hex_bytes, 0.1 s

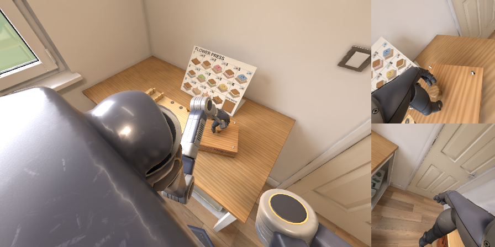R 465 453 -89, 0 100 0, 85 0 53, 96, tips 15 -12 123, 21 106 124, 4 106 125, -13 107 122, -28 104 102. L 167 614 483, 2 100 0, -84 2 -55, 48, tips 15 -15 124, 24 -79 125, 7 -78 125, -10 -41 64, -22 -39 59. Base. Head 58 50. Camera 1507, 0 77 64, 100 0 0

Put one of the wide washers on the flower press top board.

8008008008008008000008008008008008008008008008008008008008008008008027FC7A68008008007FE800800800800800800800800800800800800800800800800800800800800
